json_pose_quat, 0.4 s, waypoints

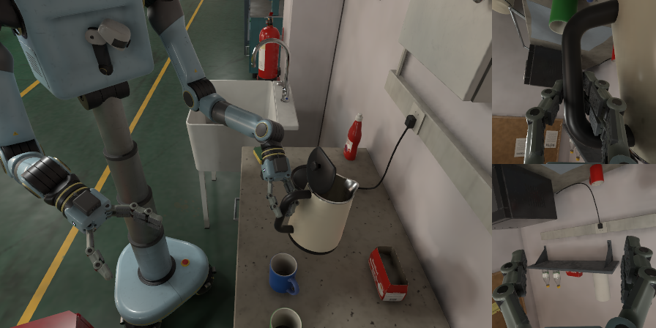R 610 -219 395, 88 27 -39, -25 96 11, 104. L 677 139 275, 69 -44 -57, 49 87 -8, 20. Camera 1010 -324 894, -56 54 -63, 69 72 0
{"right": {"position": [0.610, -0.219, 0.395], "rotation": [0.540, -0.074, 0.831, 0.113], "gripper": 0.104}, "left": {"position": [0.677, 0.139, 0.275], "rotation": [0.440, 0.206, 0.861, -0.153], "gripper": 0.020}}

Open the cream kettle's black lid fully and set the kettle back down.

{"right": {"position": [0.604, -0.247, 0.411], "rotation": [0.514, -0.057, 0.855, 0.039]}, "left": {"position": [0.648, 0.293, 0.260], "rotation": [0.472, 0.038, 0.881, 0.009], "gripper": 0.000}}
